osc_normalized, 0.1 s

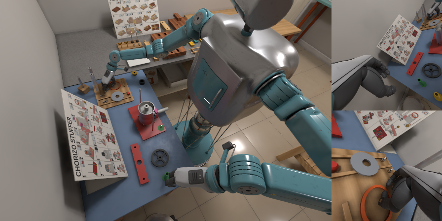R 553 -401 9, 0 0 -100, 88 48 0, 8, tips 18 30 106, 18 64 108, 6 44 74. L 449 329 301, 0 0 -100, -90 43 0, 35, tips 15 -22 124, 21 -72 125, 4 -72 125. Base. Camera 583 363 840, -31 -47 -83, -90 42 10

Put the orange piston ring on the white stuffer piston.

[-0.001, -0.003, -0.007, 0.000, 0.000, 0.000, 0.81, 0.000, 0.000, 0.000, 0.000, 0.000, 0.000, 0.000, 0.000, 0.000, 0.000, 0.000, 0.000, 0.000, 0.000, 0.000, 0.27, 0.000, 0.000, 0.000, 0.000, 0.000, 0.000, 0.000, 0.000, 0.000, 0.000, 0.000, 0.000]
